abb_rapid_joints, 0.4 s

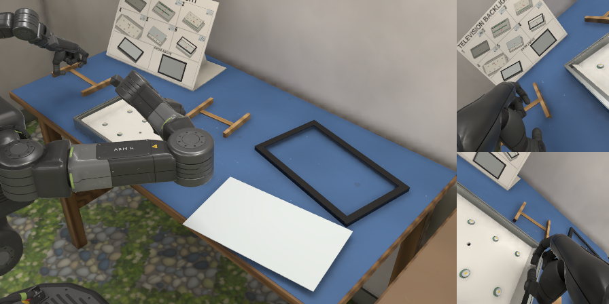R joints 95 41 -89 118 -128 82 -101, 497 -116 82, 0 0 -100, 100 1 0, 2, tips 18 34 106, 20 57 108, 6 45 63, -10 42 56, -22 41 51. L joints 97 75 -88 120 64 -66 50, 485 322 103, 0 0 -100, -100 0 0, 30, tips 16 -15 107, 16 -79 108, 7 -43 74, -10 -41 66, -22 -39 60. Torso joints 212. Base. Camera -258 -1055 971, 57 53 -63, 68 -73 0
T_ROB_R: MoveAbsJ [94.9,41.1,-89.1,118.4,-128.0,82.4,-100.7], vmax, fine, tool0;
T_ROB_R: g_MoveTo 1.8;
T_ROB_R: Set_thumb [17.6,34.2,106.0];
T_ROB_R: Set_index [20.0,57.0,108.0];
T_ROB_R: Set_middle [6.3,45.0,62.9];
T_ROB_R: Set_ring [-10.0,42.3,56.2];
T_ROB_R: Set_little [-21.7,41.3,51.1];
T_ROB_L: MoveAbsJ [97.5,75.0,-88.0,119.6,63.8,-66.3,50.1], vmax, fine, tool0;
T_ROB_L: g_MoveTo 30.4;
T_ROB_L: Set_thumb [15.9,-15.5,107.3];
T_ROB_L: Set_index [15.9,-78.7,107.5];
T_ROB_L: Set_middle [6.5,-43.1,74.3];
T_ROB_L: Set_ring [-9.6,-40.5,65.7];
T_ROB_L: Set_little [-21.7,-39.1,60.0];
Set_torso [212.2];
Set_base [0.0,0.0,0.0];

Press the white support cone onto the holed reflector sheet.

T_ROB_R: MoveAbsJ [94.6,22.5,-90.0,108.9,-129.5,87.5,-93.0], vmax, fine, tool0;
T_ROB_R: g_MoveTo 0.0;
T_ROB_R: Set_thumb [18.8,44.7,100.6];
T_ROB_R: Set_index [20.8,46.3,101.6];
T_ROB_R: Set_middle [6.4,44.4,62.8];
T_ROB_R: Set_ring [-10.4,41.8,56.7];
T_ROB_R: Set_little [-21.1,40.5,51.7];
T_ROB_L: MoveAbsJ [97.2,75.8,-88.0,119.2,64.0,-65.7,49.1], vmax, fine, tool0;
T_ROB_L: g_MoveTo 30.8;
T_ROB_L: Set_thumb [16.4,-14.8,107.4];
T_ROB_L: Set_index [15.9,-78.8,107.5];
T_ROB_L: Set_middle [6.5,-43.1,74.4];
T_ROB_L: Set_ring [-9.6,-40.0,64.8];
T_ROB_L: Set_little [-21.5,-39.0,59.3];
Set_torso [213.3];
Set_base [0.1,0.2,0.0];
